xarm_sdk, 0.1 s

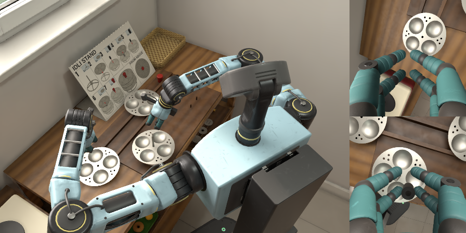R 438 103 181, 29 27 -92, 70 -71 1, 12, tips 19 -16 130, 19 12 129, -19 17 130, -19 -16 130. L 426 387 249, 39 3 -92, -66 -69 -30, 6, tips 19 11 131, 19 -11 131, -19 -11 131, -19 11 131. Base. Camera -296 444 1127, 57 -34 -75, -52 -86 0
right.set_servo_cartesian([438.0, 102.9, 181.2, 179.3, -23.2, 44.8])
right.set_gripper_position(90)
right.move_thumb(18.6, -16.0, 129.9)
right.move_index(18.6, 12.0, 128.8)
right.move_middle(-18.6, 17.3, 130.2)
right.move_ring(-18.6, -16.1, 130.4)
left.set_servo_cartesian([426.0, 387.3, 249.2, -161.7, -14.5, -48.3])
left.set_gripper_position(42)
left.move_thumb(18.6, 11.0, 130.8)
left.move_index(18.6, -10.7, 130.8)
left.move_middle(-18.6, -10.8, 130.8)
left.move_ring(-18.6, 10.9, 131.2)
base.move(0.0, 0.0, 0.0)

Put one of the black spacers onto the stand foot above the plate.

right.set_servo_cartesian([430.7, 131.1, 187.4, 179.4, -23.6, 48.2])
right.set_gripper_position(1)
right.move_thumb(18.6, -4.5, 125.2)
right.move_index(18.6, -3.6, 121.7)
right.move_middle(-18.6, -3.8, 121.7)
right.move_ring(-18.6, 5.1, 121.3)
left.set_servo_cartesian([426.1, 387.2, 249.2, -161.7, -14.6, -48.3])
left.set_gripper_position(43)
left.move_thumb(18.6, 11.9, 131.1)
left.move_index(18.6, -11.0, 130.9)
left.move_middle(-18.6, -11.0, 130.9)
base.move(0.0, -0.2, 0.0)
